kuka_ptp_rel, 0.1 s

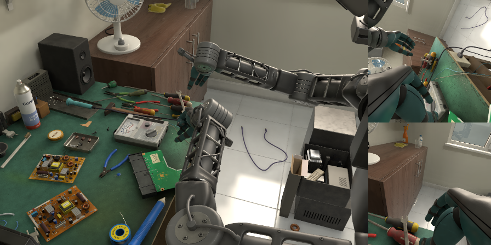R joints 36 48 -24 96 13 -106 110, 593 -490 875, 37 -3 -93, -9 -100 0, 32, tips 15 23 124, 21 70 125, 4 70 125, -12 71 122. L joints 74 3 -85 87 36 -56 -1, 543 -201 864, 60 8 -79, -14 99 0, 8, tips 14 -31 124, 15 -63 125, 7 -44 75, -10 -40 66. Torso joints 235. Base. Camera 276 564 1538, 25 -75 -61, -95 -32 2

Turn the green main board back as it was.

R: PTP_REL {A1 -0.07, A2 0.04, A3 0.03, A4 0.06, A5 0.02, A6 -0.01, A7 0.01}
R: GRIP(31.9)
L: PTP_REL {A1 -0.87, A2 -0.34, A3 -0.49, A4 1.58, A5 -3.71, A6 -3.70, A7 4.50}
L: GRIP(32.1)
L: SET_thumb({thumb_x 0.0, thumb_y 12.0, thumb_z 0.0})
L: SET_index({index_x 0.0, index_y -12.0, index_z 0.0})
